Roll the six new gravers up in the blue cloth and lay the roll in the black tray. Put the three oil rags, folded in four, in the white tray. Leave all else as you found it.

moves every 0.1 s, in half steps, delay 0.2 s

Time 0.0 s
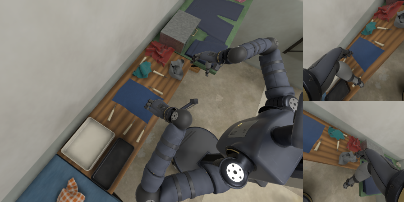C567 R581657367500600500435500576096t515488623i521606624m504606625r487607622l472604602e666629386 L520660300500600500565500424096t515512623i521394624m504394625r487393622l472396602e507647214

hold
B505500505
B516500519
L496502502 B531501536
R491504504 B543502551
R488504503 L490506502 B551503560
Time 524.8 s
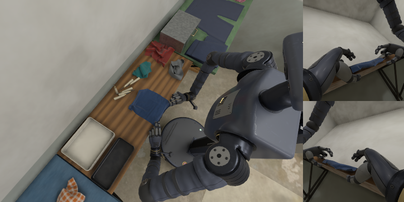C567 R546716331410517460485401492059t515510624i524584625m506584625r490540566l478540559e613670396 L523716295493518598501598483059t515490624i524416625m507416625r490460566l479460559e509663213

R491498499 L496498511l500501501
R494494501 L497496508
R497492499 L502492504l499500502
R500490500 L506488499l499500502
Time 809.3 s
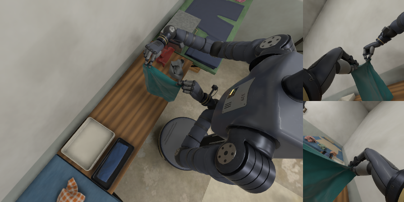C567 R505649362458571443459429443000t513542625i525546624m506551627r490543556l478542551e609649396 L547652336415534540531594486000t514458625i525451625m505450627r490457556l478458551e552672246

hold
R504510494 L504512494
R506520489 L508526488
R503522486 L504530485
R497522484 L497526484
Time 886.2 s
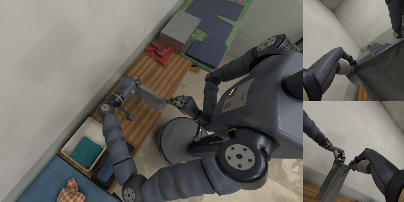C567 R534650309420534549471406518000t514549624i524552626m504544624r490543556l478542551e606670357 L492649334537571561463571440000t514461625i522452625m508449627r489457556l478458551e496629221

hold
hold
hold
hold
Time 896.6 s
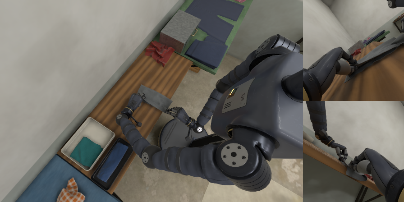C567 R542712316423544546462410523000t515548624i524552626m505546623r490542559l478540554e624673348 L500709340537569562464572441000t514460624i524449626m507447626r490458558l478460554e511653246

R497492503t499480501i498505496m501515503r500501503l500500503 L503496503t501511500i500487500m499490500r500500502
R496492502t499495500i500503499m500504501r500500502 L503496503t500504500i500494500m499497500r500500502l500500502
R496494502t500492500i500510500m500511500 L503496503t500507500i500493500m500494500r500500502
Rt500498500i500506501m500506500 L500496500t500504500i500497500
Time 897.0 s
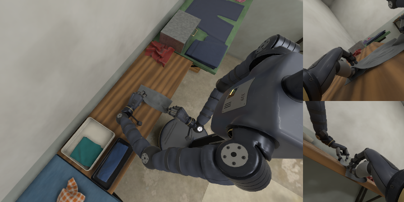C567 R541710316423544546462410523013t515531624i523559624m506559625r490540566l479539559e624673349 L500708342537569562464572441017t515469624i524437625m506437625r490459564l479461559e511653246

R498496501t500493500i500508500m500509500 L495496493t500505500i500496500m500495500r500501501
R500496500t500497500i500503500m500503500 L491496484t500504500i500497500m500496500
R504496498t500494500i500506500m500506500 L487496480i500497500r500501501
R507496495500498500500t500497500i500503500m500503500 L485496476t500503500i500497500m500497500
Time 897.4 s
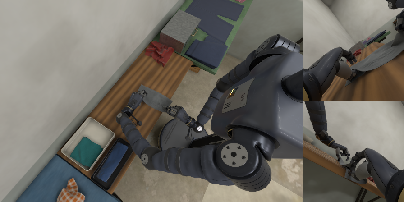C567 R541709316423544546462410523025t515527624i524567625m506567625r490540566l479539559e624673350 L500707341537569562464572441025t515473624i524433625m506433625r490459565l478461560e511653244

R512494493500494500500t500494500i500506500m500506500 L486496478
R516494491500494500500t500496500i500503500 L490494482500498500500t500503500i500497500m500497500
R515494489500494500500t500494500i500506500m500506500 L494480481502492499500
R513494490501494502500i500503500m500503500 L493466475504486498500t500504500i500496500m500496500
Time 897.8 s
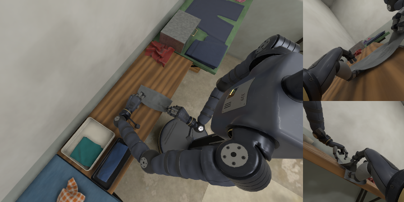C567 R542708315422544544462410522036t515522624i524572625m506572625r490540566l479539559e626673351 L497706336537569562464572441032t515476624i524430625m506430625r490460566l478461560e510652241

R509494492501496502500t500495500i500505500m500505500 L494462470504482498500
R508496494500498500500 L495464474504484498500m500498500
L496478486504490498500
R500498500 L499492498
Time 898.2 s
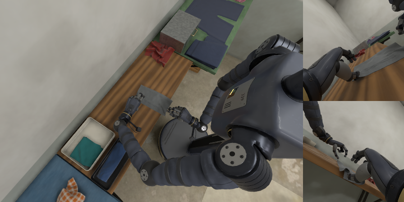C567 R545707313420544542461410520047t515516624i524577625m506578625r490540566l479539559e627673352 L495699330531568567472574439039t515480624i524426625m506426625r490460566l479461560e511651226

L501498502
hold
hold
R502500499
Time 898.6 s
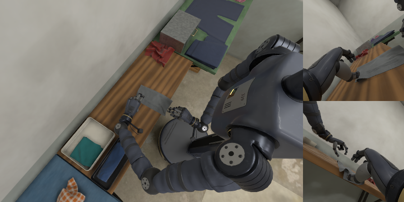C567 R545706313420544541461410520050t514515624i524579625m506579625r490540566l479539559e627673352 L495697329529567569474574439040t515480624i524426625m506425625r490460566l479461560e512651225

hold
hold
R502500499
hold
L500500500
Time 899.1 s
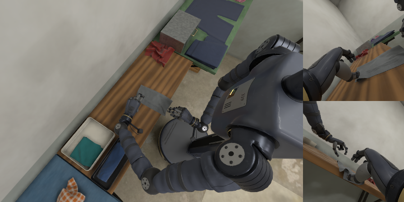C567 R545706313420544541461410520050t514515624i524579625m506579625r490540566l479539559e627673352 L495697329529567569474575439040t515480624i524426625m506425625r490460566l479461560e512651225

hold
R509500505501496502500t501497500i500502500m500502500 L504498494500496500500t500502500i500498500m500499500
R523502514503492507500e506494528 L514494483502490499500
R539504525507486510500t500496500i500504500m500503500 L524492470506484498500t500503500i500497500m500497500
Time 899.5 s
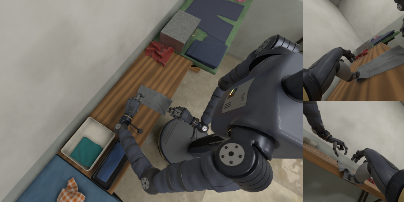C567 R546706313420543540461410520050t515514624i524579625m506580625r490540566l479539559e628673353 L495697329528567569474575439040t515481624i524425625m506425625r490460566l479461560e512651223

R546506532506482513500 L532490462507478497500
R545508539504480515500t500497500i500504500m500503500 L538488457509474496500t500503500i500497500m500497500
R539510544506478515500 L545488457510472498500m500498500
R534514549506476515500t500497500i500503500m500503500e503480553 L546490456513472499500t500503500i500497500m500497500
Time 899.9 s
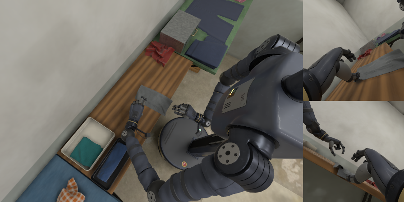C567 R556708321410532529469405510059t515510624i524584625m506583625r490540566l479539559e632670363 L503694320516562577488579439047t515484624i524422625m506422625r490460566l479461560e522652209

R530520555504472515500e495480550 L547492458513472499500
R525520553502474514500t500497500i500502500m500503500e495484539 L549496462513472499500t500503500i500497500m500497500
R519518544500478511500 L549500468513472499500
R512512528501486506500 L550504470513474501500t500503500i500497500m500497500
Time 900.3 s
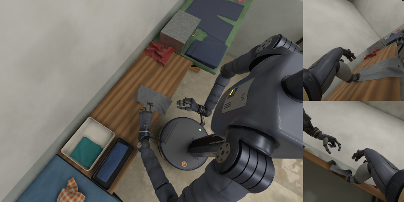C567 R561711330403522514478402503064t515508624i524586625m506586625r490540566l479539559e632666374 L512693312501555583499583445052t515487624i524419625m506419625r490460566l479461560e541654196

R505506511 L552508473513476501500m500498500e615516494
L555512476513476501500t501503500i500498500m500498500e619514503
R500500500500500500500 L560516478514476503500
L560520483515476504500t500503500i500498500m500498500
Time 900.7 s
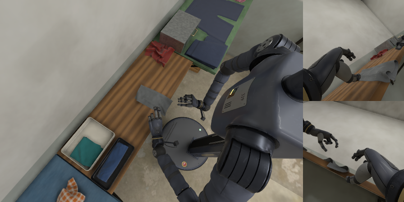C567 R563712334402519507481402501066t515506624i524587625m506587625r490540566l479539559e631665375 L523694306484547587509588454058t515489624i524416625m506416625r490460566l479461560e566658194

L560524487515476504500
L555526492515478504500t500502500i500498500m500497500
L548530495513480505500m500498500
L544536501513480505500t500502500i500498500e547512549
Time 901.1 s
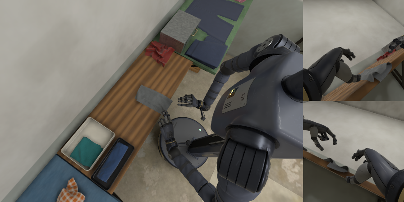C567 R563712334402519507481402501066t515506624i524587625m506587625r490540566l479539559e631665376 L535698303467536587513593466063t515492624i524414625m506414625r490460566l479461560e588659200

L541542509516480506500m500499500e522520551
L536546517517482508500e498528555
L528552520514484507500e489532566
L520542517509488505500e491524556
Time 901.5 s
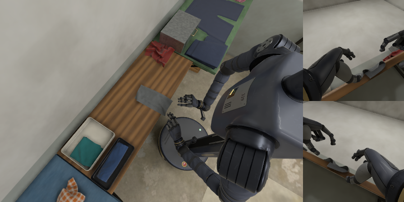C567 R563712334402519507481402501066t515506624i524587625m506587625r490540566l479539559e631665376 L544707305452524584512597479066t515494624i524413625m506413625r490460566l479461560e594663212

L510518509e497510528
hold
hold
R499500498
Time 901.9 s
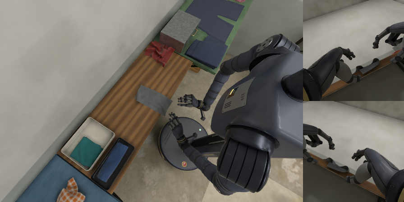C567 R563712334402519507481402501066t515506624i524587625m506587625r490540566l479539559e631665376 L546712307446519582510598484066t515494624i524413625m506413625r490460566l479461560e593666220

hold
hold
R498500501
hold
hold
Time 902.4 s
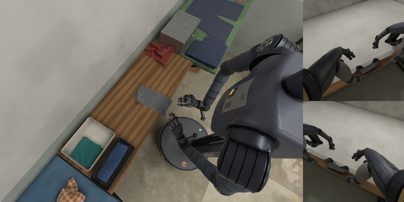C567 R563712334402519507481402501066t515506624i524587625m506587625r490540566l479539559e631665376 L546712307447519582511598484066t515494624i524413625m506413625r490460566l479461560e593666219

hold
R488502498 L497504512501502502500
R477504497501498502500t500501500m500499500 L493506525t500499500i500501500m500501500
R466506497501496502500 L489504535503502501500
R462506499501496502500 L488506538502504499500
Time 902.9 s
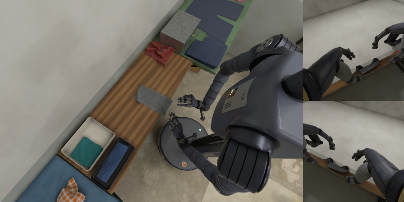C567 R561713333402519507481402501066t515506624i524587625m506587625r490540566l479539559e630665375 L546713308447519583510598484066t515494624i524413625m506413625r490460566l479461560e591667222

R463506501 L485506535500504500500
R467504503500498500500i500499500 L484504529500502500500t500499500
R473502507 L482502523
R477500512t500502500i500498500m500499500 L479500518t500498500i500502500m500501500
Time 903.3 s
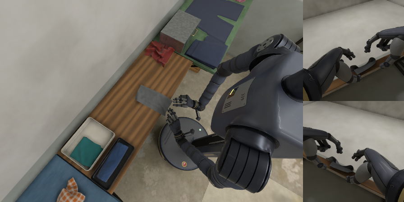C567 R553714333402518505482402500065t515507624i524587625m506587625r490540566l479539559e625666373 L543714316449518584509598485065t515493624i524413625m506413625r490460566l479461560e587670228

R480500513t500501500i500499500 L478500514500502500500t500499500i500501500
R481500512i500499500e483498505 L479500511t500499500i500501500
R488498507t500505500i500497500m500497500r500500499e487498506 L487498506500500500500t500499500i500501500m500502500
R494494502t500504500i500496500m500497500r500501500 L496496502t500496500i500504500m500504500
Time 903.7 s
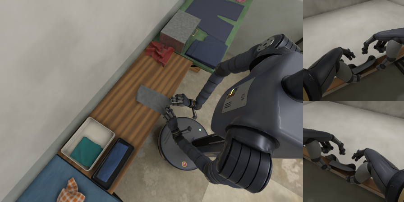C567 R548714336402518504482402500063t515508624i524585625m506586625r490540566l479539559e622666374 L538714320450517585509598485063t515492624i524415625m506414625r490460566l479461560e584671230

R502490499t500505500 L502490499t500495500i500503500m500502500
R504486498t500509499i500495500m500496499r500500498l500500498 L503486497t500489500i499505500m500504499r500499498l500500498
R504488498t500510499i500495500m500495499r500500497 L503486497t501483499i499508500m500507499r500500497l501500497
R502486499t500513499i500495500l501500497 L501486497t501481498i499508500m500507499r500500497
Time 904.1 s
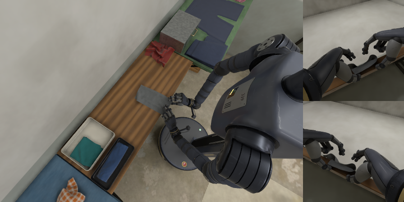C567 R547713336402518504482402500057t515510624i524582625m506583625r490541566l479539559e622665376 L537713320450518585509598485057t515490624i524418625m506417625r490460566l478461560e585670229

R504486498t500515499m500497500r500500497 L503484497t501476497i500508499m500507499r500500497l501499497
R506484498499500503500t500518499i499498500m500498500r500500497l501501498 L505482496t500477497i500504499r500500497
R506484498t500520499i499498500m500498500l500500498 L505482496t500473496i500504499m500503499r500500497l500500498
R507486497t500523498m500498499r500500497l500500498 L505482496t500470496m500503500r500500497l500500498
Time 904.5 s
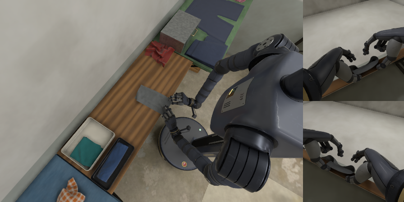C567 R547711336402518504482402501057t516505624i524576625m506578624r490540562l479539556e623665377 L537712320450519584510598484052t516493625i523427625m506425624r490460562l479460556e586670227

Rt500526498i500498500r500501498l500500498 L507484495i500502500m500502500l500500498
Rt500527498i500498500m500498500r500501498l500501498 Lr500499497l500499498
Rt500529497i500498499m500498500 Li500501500l500499498
Rt500530497i500498499r499501498l500501499 Lm500501500l500499498
